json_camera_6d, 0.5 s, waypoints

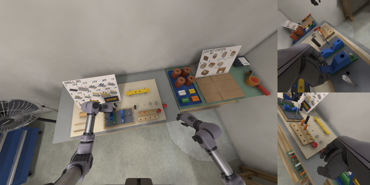R 320 221 712, 0 41 91, -57 -75 34, 22, tips 15 29 124, 22 66 126, 5 65 125, -11 40 66, -27 38 60. L -248 174 830, -1 40 91, -98 17 -8, 17, tips 14 -31 124, 22 -63 125, 5 -63 125, -12 -43 56, -28 -40 51. Base. Head 0 66. Camera 928, 0 -41 -91
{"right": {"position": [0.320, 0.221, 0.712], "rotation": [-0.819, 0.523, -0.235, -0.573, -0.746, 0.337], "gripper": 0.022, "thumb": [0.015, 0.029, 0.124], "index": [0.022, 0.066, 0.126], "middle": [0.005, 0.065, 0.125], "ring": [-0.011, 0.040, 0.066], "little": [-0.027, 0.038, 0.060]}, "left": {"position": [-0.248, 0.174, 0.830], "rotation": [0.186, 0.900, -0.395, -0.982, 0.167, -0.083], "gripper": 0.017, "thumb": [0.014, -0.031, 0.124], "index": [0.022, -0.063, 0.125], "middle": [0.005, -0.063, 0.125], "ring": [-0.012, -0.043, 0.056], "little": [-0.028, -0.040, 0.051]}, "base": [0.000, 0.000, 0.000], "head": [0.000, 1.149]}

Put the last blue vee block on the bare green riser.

{"right": {"position": [0.319, 0.220, 0.712], "rotation": [-0.819, 0.523, -0.234, -0.573, -0.747, 0.336], "gripper": 0.021, "thumb": [0.015, 0.029, 0.124], "index": [0.023, 0.067, 0.125], "middle": [0.005, 0.065, 0.125], "ring": [-0.011, 0.040, 0.066], "little": [-0.027, 0.037, 0.059]}, "left": {"position": [-0.229, 0.197, 0.826], "rotation": [0.173, 0.901, -0.397, -0.985, 0.158, -0.070], "gripper": 0.003, "thumb": [0.020, -0.070, 0.103], "index": [0.020, -0.039, 0.115], "middle": [0.005, -0.043, 0.115], "ring": [-0.012, -0.042, 0.056], "little": [-0.028, -0.040, 0.051]}, "base": [0.000, 0.000, 0.000], "head": [0.000, 1.149]}
